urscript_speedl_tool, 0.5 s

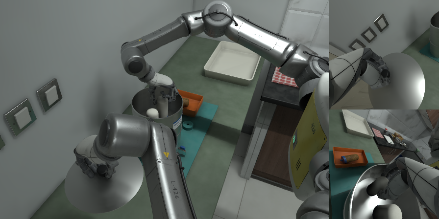R -5 669 839, 0 100 0, 96 0 30, 44, tips 14 20 134, 26 80 135, 7 80 135, -11 43 71. L -155 556 410, 0 100 0, 83 0 -56, 22, tips 15 -30 134, 25 -68 135, 7 -68 135, -11 -63 131. Base. Camera 1775, 0 65 76, 100 -1 0

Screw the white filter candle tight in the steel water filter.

speedl(in_tool([0.000, 0.001, 0.002, 0.00, 0.00, 1.47]), a=5) # right
rq_move(192) # right
set_thumb([0.004, 0.054, -0.016]) # right
set_index([-0.004, -0.028, -0.006]) # right
set_middle([-0.001, -0.027, -0.009]) # right
set_ring([0.000, 0.000, -0.009]) # right
speedl(in_tool([0.000, -0.001, 0.000, 0.00, 0.00, 0.00]), a=5) # left
rq_move(237) # left
set_thumb([0.000, 0.000, 0.000]) # left
set_index([0.000, 0.000, 0.000]) # left
set_middle([0.000, 0.000, 0.000]) # left
set_ring([0.000, 0.000, 0.000]) # left
set_base([0.000, 0.000, 0.000])
